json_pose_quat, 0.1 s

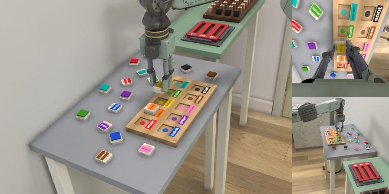R 670 -171 76, 0 0 -100, -95 33 0, 32. Camera 540 672 624, 17 -80 -57, -99 -15 -8
{"arm": {"position": [0.670, -0.171, 0.076], "rotation": [0.001, -0.581, 0.814, -0.002], "gripper": 0.032}}

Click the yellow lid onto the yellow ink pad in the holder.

{"arm": {"position": [0.669, -0.158, 0.075], "rotation": [0.001, -0.563, 0.827, -0.002], "gripper": 0.023}}
